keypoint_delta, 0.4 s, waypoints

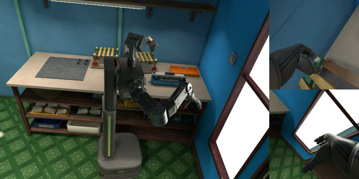R 476 908 1069, 0 100 0, 99 0 15, 81, tips 13 -10 103, 18 89 104, 3 90 105, -11 90 102, -24 88 86. L 285 1008 2105, 0 100 0, -37 0 -93, 29, tips 12 -18 104, 18 -60 106, 4 -60 106, -11 -60 102, -23 -61 92. Base. Camera 1184, 5 59 80, 100 -8 0

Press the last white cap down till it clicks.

R500501498 L499519500503499504499499496t500499500i500499500m500500500r500499500l500500500 B500500500
